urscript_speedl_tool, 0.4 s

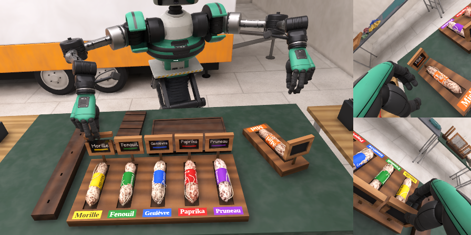R -298 503 641, 2 100 -1, 2 -1 -100, 8, tips 14 34 124, 23 57 126, 7 58 125, -10 43 55, -22 42 51. L 391 437 781, 0 100 -1, 1 1 100, 23, tips 15 -28 124, 24 -66 125, 6 -66 125, -10 -40 66, -22 -39 60. Base. Camera 1485, -3 57 82, 100 5 0

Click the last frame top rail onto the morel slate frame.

speedl(in_tool([-0.005, 0.001, 0.008, -0.01, -0.01, 0.07]), a=5) # right
rq_move(255) # right
set_thumb([0.000, 0.000, 0.000]) # right
set_index([0.000, 0.000, 0.000]) # right
set_middle([0.000, 0.000, 0.000]) # right
set_ring([0.000, 0.000, 0.000]) # right
set_little([0.000, 0.000, 0.000]) # right
speedl(in_tool([0.000, 0.000, 0.000, 0.00, 0.00, 0.00]), a=5) # left
rq_move(193) # left
set_thumb([0.000, 0.000, 0.000]) # left
set_index([0.000, 0.000, 0.000]) # left
set_middle([0.000, 0.000, 0.000]) # left
set_ring([0.000, 0.000, 0.000]) # left
set_little([0.000, 0.000, 0.000]) # left
set_base([0.000, 0.000, 0.000])
